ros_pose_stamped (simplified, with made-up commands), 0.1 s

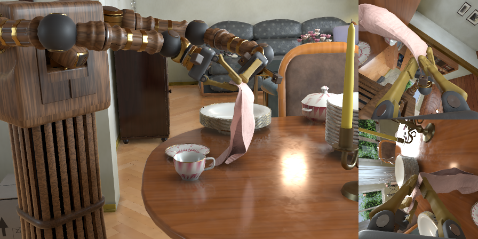R 601 221 231, 74 43 -52, -45 -26 -86, 2. L 568 298 226, 29 -93 -22, 73 6 69, 2. Camera 1317 -727 450, -68 69 -26, 72 69 -4
right_pose: {position: {x: 0.6008, y: 0.2215, z: 0.2313}, orientation: {x: -0.753, y: 0.436, z: -0.247, w: 0.426}}
right_gripper: {position: 0.0024}
left_pose: {position: {x: 0.5675, y: 0.2982, z: 0.2262}, orientation: {x: 0.668, y: 0.407, z: -0.150, w: 0.605}}
left_gripper: {position: 0.0020}

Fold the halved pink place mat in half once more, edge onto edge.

right_pose: {position: {x: 0.5790, y: 0.2107, z: 0.2594}, orientation: {x: -0.779, y: 0.450, z: -0.221, w: 0.376}}
right_gripper: {position: 0.0005}
left_pose: {position: {x: 0.5447, y: 0.2875, z: 0.2534}, orientation: {x: 0.637, y: 0.438, z: -0.204, w: 0.601}}
left_gripper: {position: 0.0004}
